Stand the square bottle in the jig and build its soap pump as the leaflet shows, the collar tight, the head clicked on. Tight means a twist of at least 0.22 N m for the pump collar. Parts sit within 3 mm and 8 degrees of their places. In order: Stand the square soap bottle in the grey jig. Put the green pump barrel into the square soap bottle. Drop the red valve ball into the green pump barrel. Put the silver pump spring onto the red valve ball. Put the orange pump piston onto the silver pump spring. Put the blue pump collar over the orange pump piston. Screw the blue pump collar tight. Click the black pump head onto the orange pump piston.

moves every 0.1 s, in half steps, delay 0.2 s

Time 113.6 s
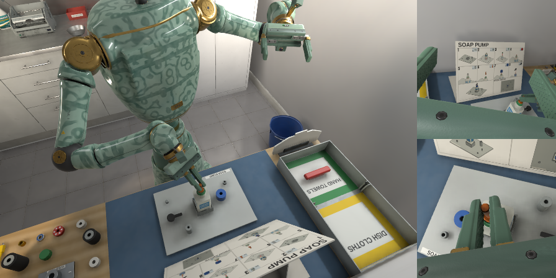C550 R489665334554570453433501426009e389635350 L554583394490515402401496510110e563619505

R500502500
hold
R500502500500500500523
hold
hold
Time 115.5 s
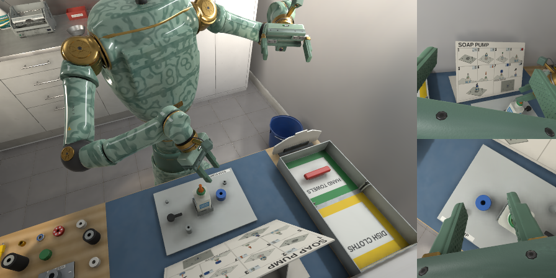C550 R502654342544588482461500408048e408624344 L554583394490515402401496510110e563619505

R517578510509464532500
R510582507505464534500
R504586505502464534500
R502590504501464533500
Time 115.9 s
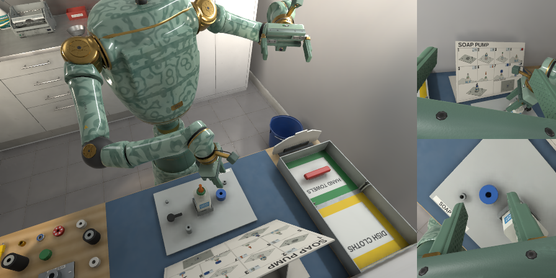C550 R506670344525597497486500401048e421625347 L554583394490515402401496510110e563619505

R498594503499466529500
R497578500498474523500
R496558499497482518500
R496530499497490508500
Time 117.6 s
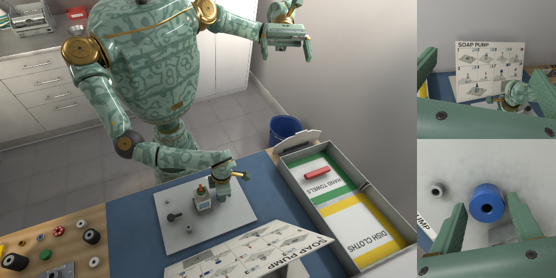C550 R506698345500600500514500401048e435631357 L554583394490515402401496510110e563619505

hold
hold
R498500499500500500494
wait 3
R499476502
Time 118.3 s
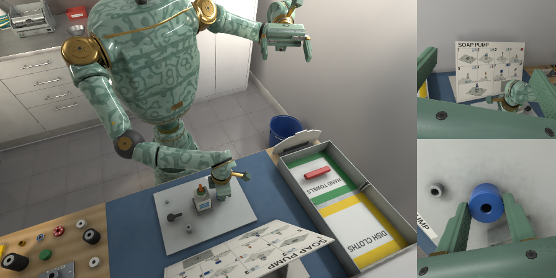C550 R506698345500600500514500401039e435631357 L554583394490515402401496510110e563619505

R499450502500498500500
R497422498500494500500
R492406497502492501500
R489398495502490501500
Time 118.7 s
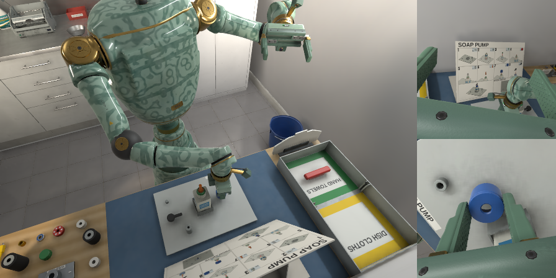C550 R505689345501600500516499401039e434628354 L554583394490515402401496510110e563619505

R485398494500488503500
R478400489499488502500
R471402486500488500500
R460410480502490501500
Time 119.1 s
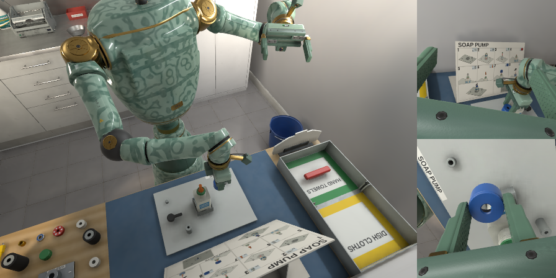C550 R503667343500600499524499403039e430618347 L554583394490515402401496510110e563619505

R449420475502490501500
R446448473502492501500
R447478474502494501500
R464508481502496501500
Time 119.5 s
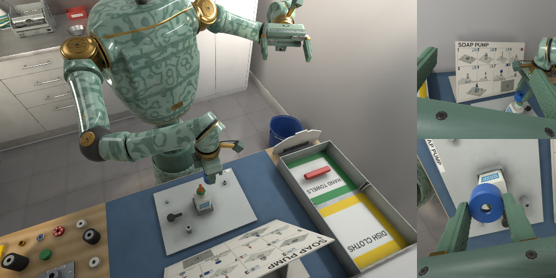C550 R493652339501600500531500405039e422610341 L554583394490515402401496510110e563619505

R480524490500496500500
R492522497
hold
L499498502
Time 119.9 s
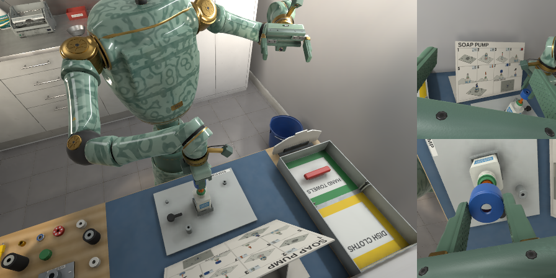C550 R488655336501600500533500406039e417612340 L554583394490515402401496510110e563619505

hold
R500500500
R500512500500500503500
R502524501
R502530501
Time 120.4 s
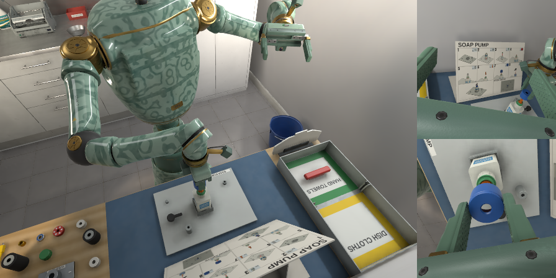C550 R488656336500600500533500406039e417612340 L554583394490515402401496510110e563619505

R500528500
R499524502
R499520502
R499524502
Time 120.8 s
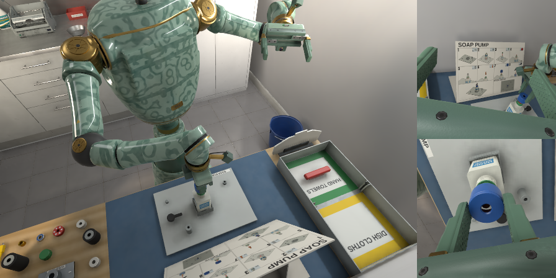C550 R488662336499600500533501406039e417616342 L554583394490515402401496510110e563619505

R500530500
R500528500
R500518500
R500508500
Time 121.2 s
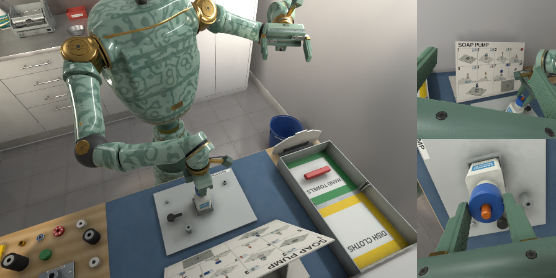C550 R488668336499600501533501406039e417620343 L554583394490515402401496510110e563619505

hold
hold
hold
R499500502500546500500
R499502502500592500500
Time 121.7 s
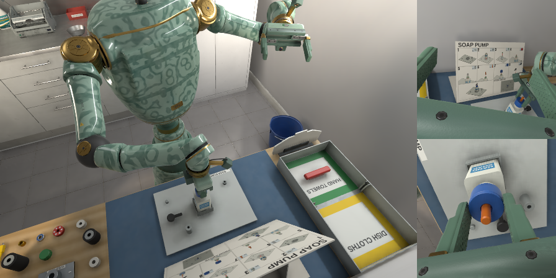C550 R488669336499600500533500406039e417620343 L554583394490515402401496510110e563619505

R499502502500610500500
R499502502500612500500
R499502502500614500500
R499502502500612500500
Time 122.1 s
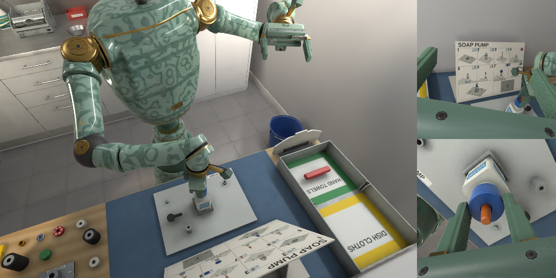C550 R488669336500600500462500407039e417617342 L554583394490515402401496510110e563619505

R499502502500612500500
R500502500502614501500
R500502500502612501500
R499502502500614500500
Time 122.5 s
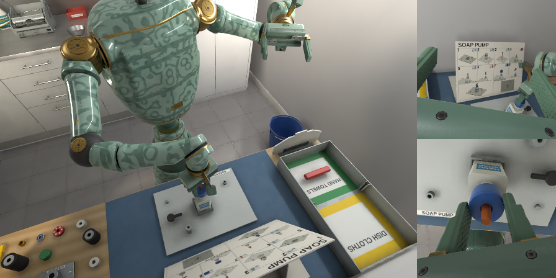C550 R488669336500600500411500454039e416614341 L554583394490515402401496510110e563619505

R499502502500612500500
R497502500500614500500
R499502502500612503500
R499502502500614503500e506492499
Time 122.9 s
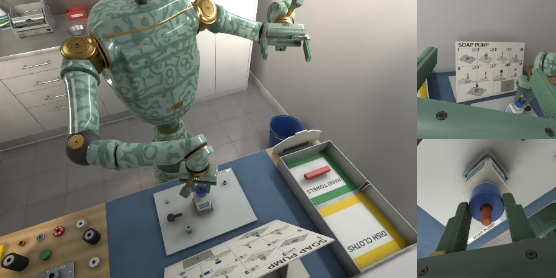C550 R488669336500600500406500534039e416611339 L554583394490515402401496510110e563619505

R499502502499612502500
R497502500500612500500
R497502500502612501500
R499502502502612501500
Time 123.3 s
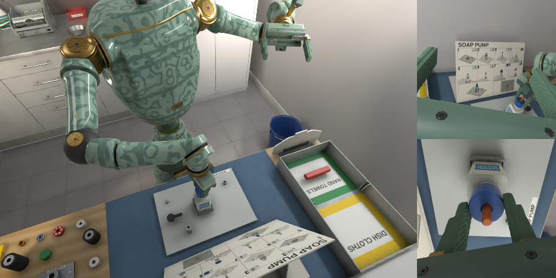C550 R488669336500600500461500592039e416608339 L554583394490515402401496510110e563619505

R499502502500614503500
R499502502499612502500
R499502502500614500500
R497502500500614500500
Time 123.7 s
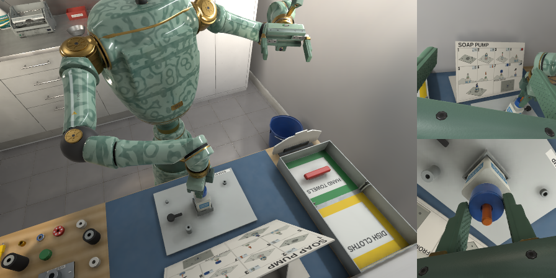C550 R488669336500600500540500592039e417604338 L554583394490515402401496510110e563619505

R497502500499612502500
R499502502499612502500
R497502500499614502500
R497502500499612502500
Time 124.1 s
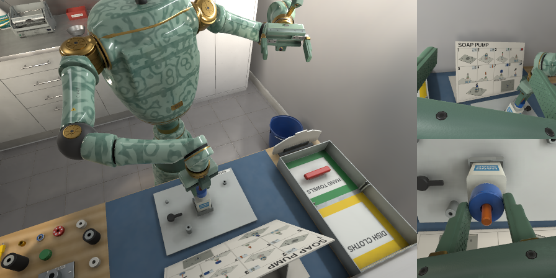C550 R488669336500600500594500533039e417601338 L554583394490515402401496510110e563619505

R497502500500612503500
R497502500500606503500
R497502500500566503500
R499502502499526502500
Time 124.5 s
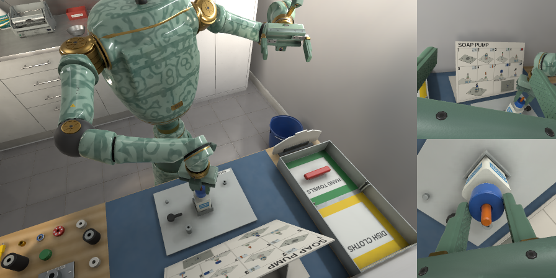C550 R488669336500600501589500454039e418597337 L554583394490515402401496510110e563619505

hold
hold
R497502500502498501510
R497502500502498501509
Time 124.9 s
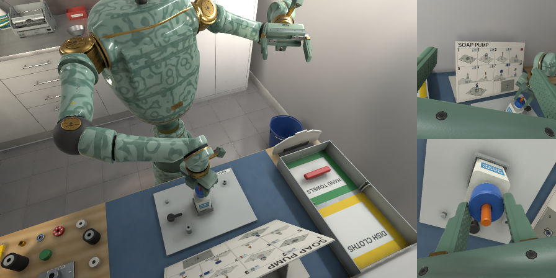C550 R488669336500600500578500437039e418596337 L554583394490515402401496510110e563619505

hold
hold
R499498502500492500500
R499500502500454500500
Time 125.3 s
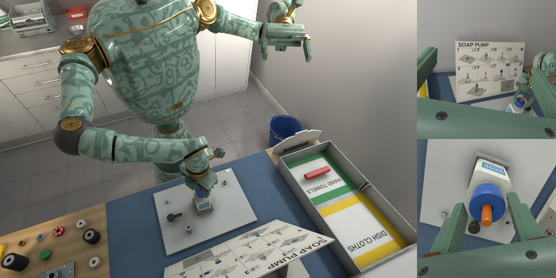C550 R488670336500600501578501437048e418597337 L554583394490515402401496510110e563619505

R500502500500414500500
R500502500501392498500
R500502500501388498500
R500500500500388500500
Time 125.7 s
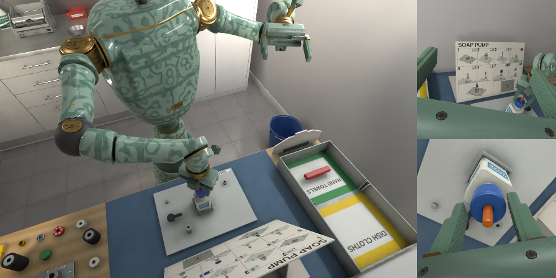C550 R488670336499600501597501474048e418600338 L554583394490515402401496510110e563619505

R500500500500386500500
R502500501501386498500
R499502502501388498500
R499502502500388500500
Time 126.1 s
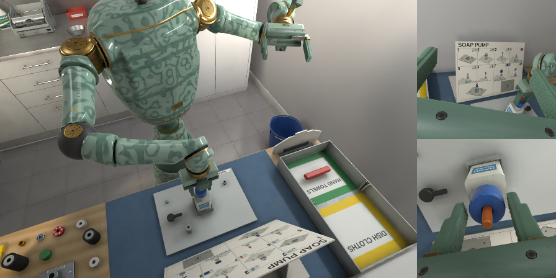C550 R488670336500600501585500553048e417604338 L554583394490515402401496510110e563619505

R499502502500388500500
R502502501500388500500
R500502500500388500500
R500502500501386498500
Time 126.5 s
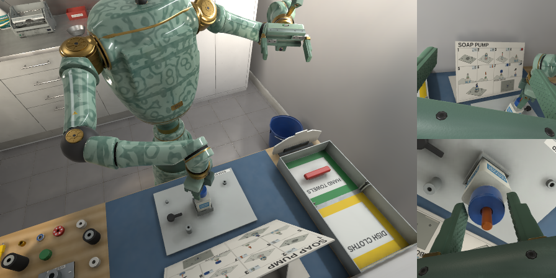C550 R488671336500600500510500600048e417607339 L554583394490515402401496510110e563619505

R500502500501388498500
R500502500500388500500
R499502502500386500500
R499502502500388500500
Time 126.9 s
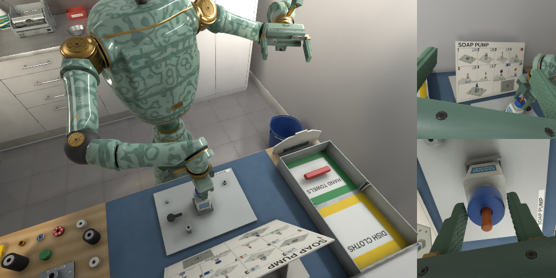C550 R488671336500600501442499581048e417611340 L554583394490515402401496510110e563619505

R498502499501388498500
R500500500501386498500
R500502500500388500500
R500502500500388500500
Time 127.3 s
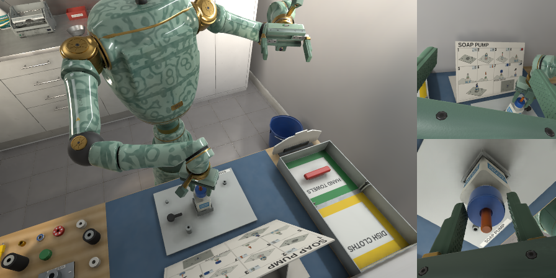C550 R488672336500600501401500513048e416614341 L554583394490515402401496510110e563619505

R499502502500386500500
R499500502501386498500
R500500500501388498500
R500502500501388498500
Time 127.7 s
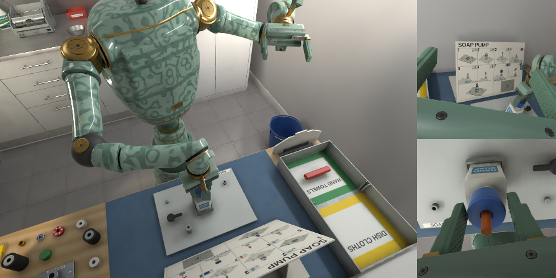C550 R488672336499600501423500436048e417617342 L554583394490515402401496510110e563619505

R500502500501386498500
R499502502500388500500
R500502500500396500500
R500500500500434500500
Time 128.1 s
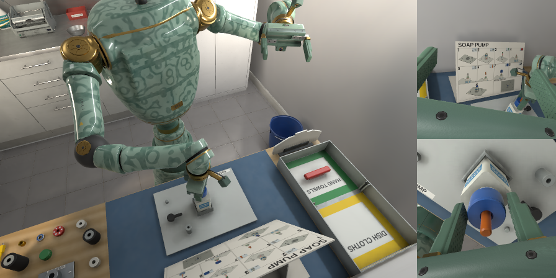C550 R488673336499600501494501400048e417620343 L554583394490515402401496510110e563619505

R499500502501474498500
hold
hold
R500498500500500500487
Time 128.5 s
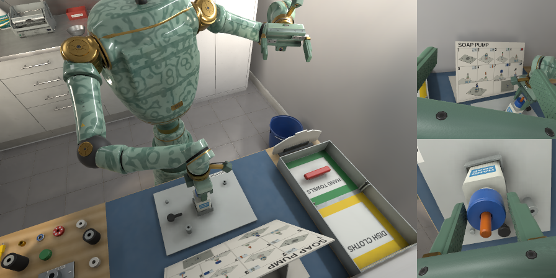C550 R488673336500600501533501406048e417622344 L554583394490515402401496510110e563619505

hold
hold
hold
R500498500500508500494
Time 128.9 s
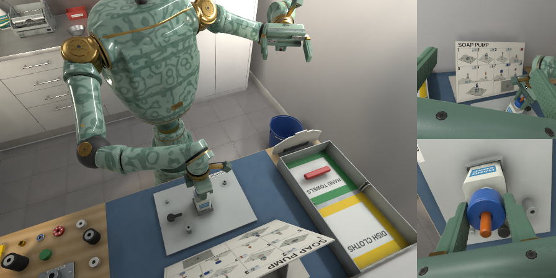C550 R488673336500600501533501406039e417621344 L554583394490515402401496510110e563619505

R500500500499546502500
R500500500497588500500
R499500502497608500500
R497500500500612500500
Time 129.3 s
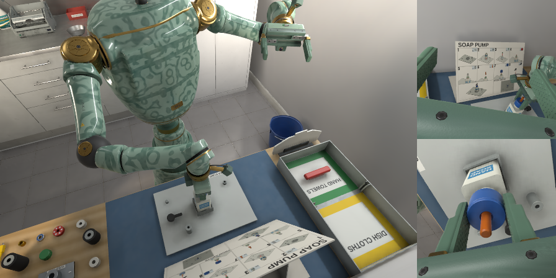C550 R488673336500600501492501400039e417620343 L554583394490515402401496510110e563619505

R497500500500614500500
R497500500499612502500
R499500502499612502500
R499500502500612503500
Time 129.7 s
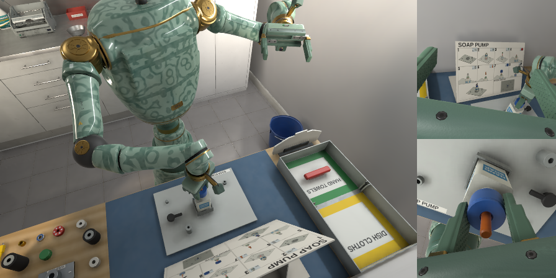C550 R488673336500600501428501430039e416618342 L554583394490515402401496510110e563619505

R499500502500614503500
R499500502499612502500
R497500500499612502500
R497500500500612503500
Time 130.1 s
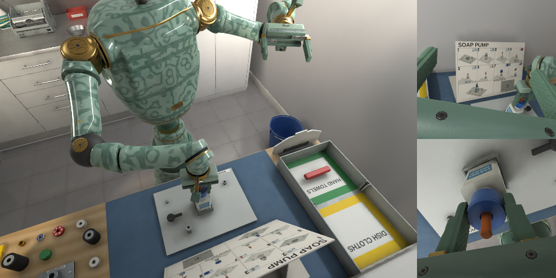C550 R488673336500600500400500504039e416615341 L554583394490515402401496510110e563619505

R497500500500614503500
R497500500500612503500
R497500500499612502500
R497500500500612503500
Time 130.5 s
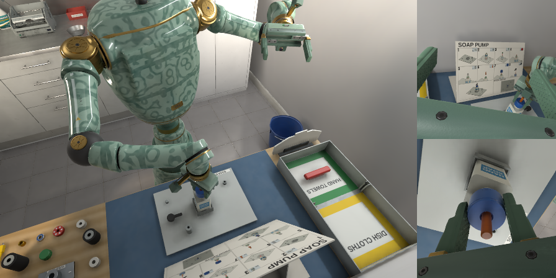C550 R488673336500600500435500576039e416612340 L554583394490515402401496510110e563619505

R499500502502614501500
R499500502500614500500
R499500502499612502500
R499500502502612501500
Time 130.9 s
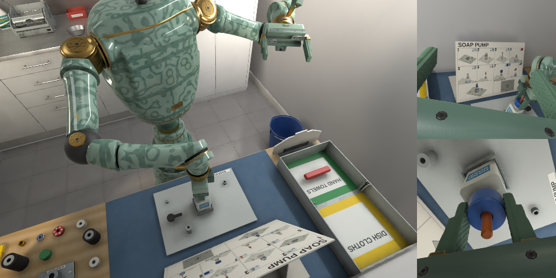C550 R488673336500600500511500599039e417609339 L554583394490515402401496510110e563619505

R499500502500614500500
R499500502499612502500
R500500500500612503500
R500500500500614503500
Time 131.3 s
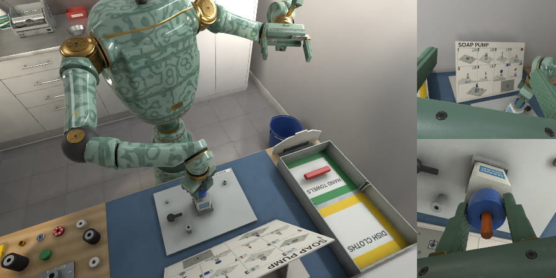C550 R488673336500600500580500560039e417606339 L554583394490515402401496510110e563619505

R497502500499612502500
R497502500499612502500
R497502500499612502500
R497502500499604502500
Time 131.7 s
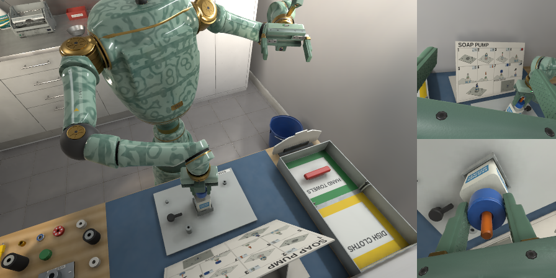C550 R488673336500600501596500473039e418602338 L554583394490515402401496510110e563619505

R497500500499568502500
hold
hold
hold
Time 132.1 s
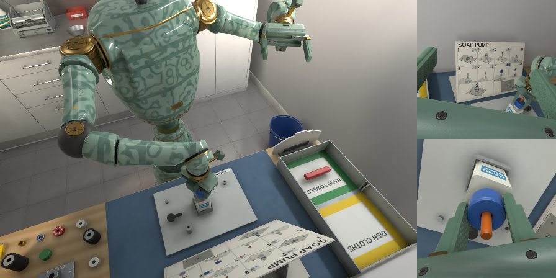C550 R488673336500600500578500437039e418600338 L554583394490515402401496510110e563619505

R497500500500500503510
R497500500500500503509
hold
R500498500500500500500
R500498500500480500500
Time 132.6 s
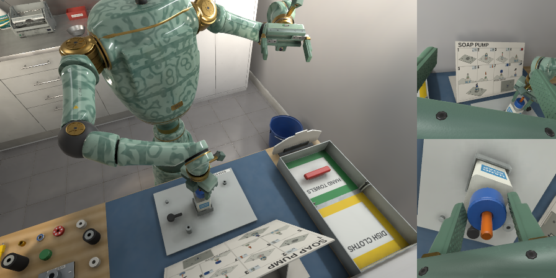C550 R488674336499600500578501437048e419600338 L554583394490515402401496510110e563619505

R500500500501442498500
R499500502501414498500
R499500502500406500500
R500498500500404500500
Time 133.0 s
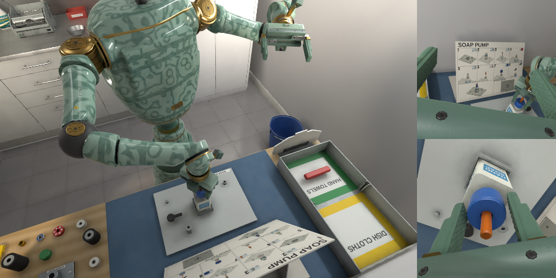C550 R488674336500600501592501460048e418602338 L554583394490515402401496510110e563619505

R502498501501404498500
R500498500501404498500
R499500502500404500500
R500500500500404500500
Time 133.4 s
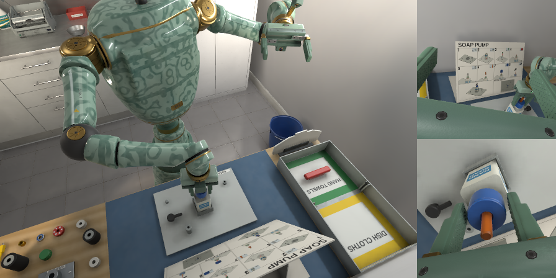C550 R488674336500600501596500529048e417605338 L554583394490515402401496510110e563619505

R500500500500404500500
R499500502500426500500
R499498502500462500500
hold
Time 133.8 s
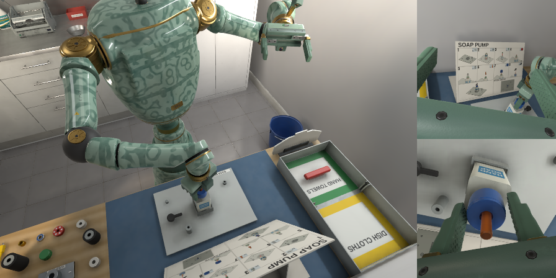C550 R488674336500600500552500585048e417608339 L554583394490515402401496510110e563619505

hold
R500500500500500500500
hold
hold
R499498502500500500484
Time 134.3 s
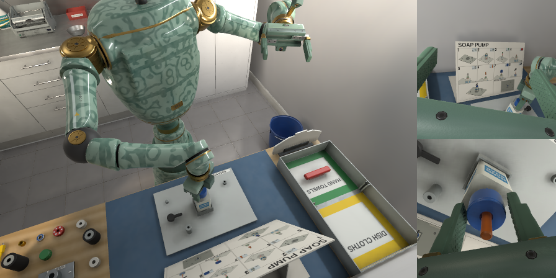C550 R488674336499600500548500588048e417608339 L554583394490515402401496510110e563619505

hold
hold
R500500500
R500500500500520500500
R500500500500552500500
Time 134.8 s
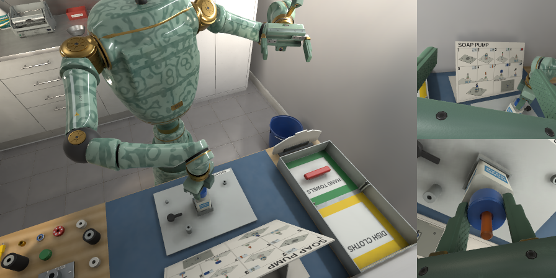C550 R488674336499600500548500588039e417608339 L554583394490515402401496510110e563619505

R500500500500576500490
R500500500500586500500
R497500500497586500500
R497500500497586500500
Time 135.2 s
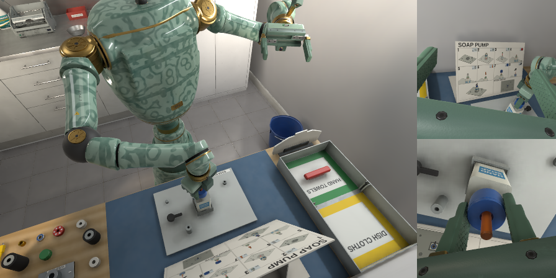C550 R488674336500600501578500562039e418606339 L554583394490515402401496510110e563619505

R498500499499586502500
R498500499499586502500
R497500500499584502500
R497500500499578502500
